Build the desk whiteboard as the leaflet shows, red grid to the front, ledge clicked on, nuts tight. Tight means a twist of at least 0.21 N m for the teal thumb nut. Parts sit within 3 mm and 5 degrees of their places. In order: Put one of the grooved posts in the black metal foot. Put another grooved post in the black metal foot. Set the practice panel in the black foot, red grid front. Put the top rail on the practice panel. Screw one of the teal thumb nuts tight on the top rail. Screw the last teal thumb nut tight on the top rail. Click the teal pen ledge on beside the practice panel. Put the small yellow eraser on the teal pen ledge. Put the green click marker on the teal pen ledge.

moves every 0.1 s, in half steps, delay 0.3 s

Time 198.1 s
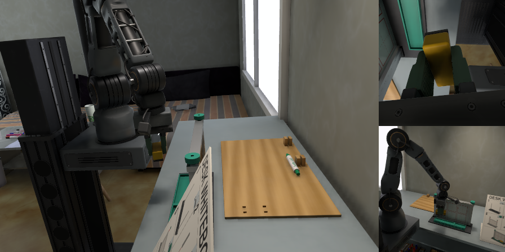C519 R472577422500600501401500489025e438465473

R521546410497516499500
R518538424499514498500
R514528444499510498500
R507516470
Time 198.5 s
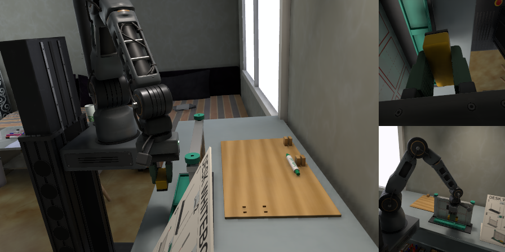C519 R477587402499600501400499502025e448473453

R502506489
hold
hold
R513514499
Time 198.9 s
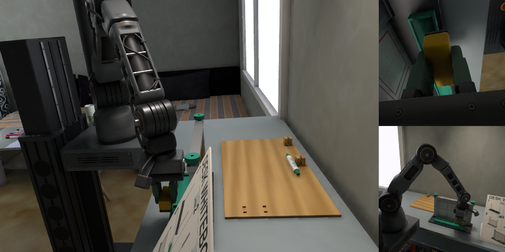C519 R479592392500600500400500507025e452479443

R525530498
R525536498
R518532498
R507526500
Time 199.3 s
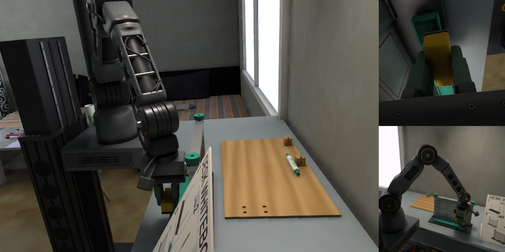C519 R481594392500600500400500507025e452480442

R503520501
R500512500
hold
hold
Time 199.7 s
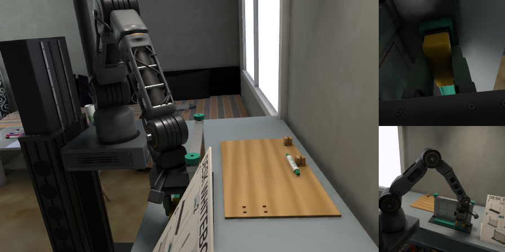C519 R484601392500600500400500507025e456485438

R500500500500500500516
hold
hold
hold
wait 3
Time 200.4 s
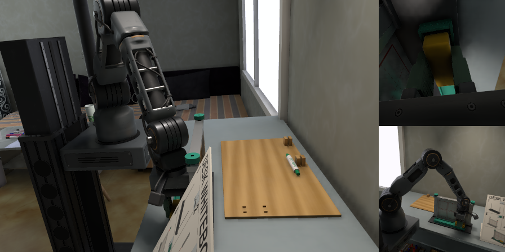C519 R484602392500600500400500507028e457486438

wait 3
R500484500
R496466500
R475450502
R459438503500500500493
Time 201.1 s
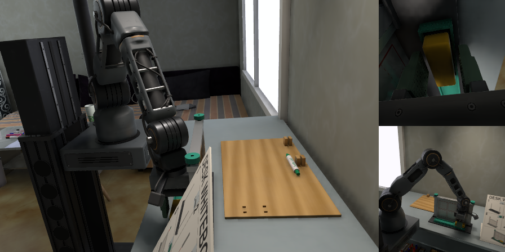C519 R484602392500600500400500507041e457486438

R466420503
R483404504
R499396503
R508398505
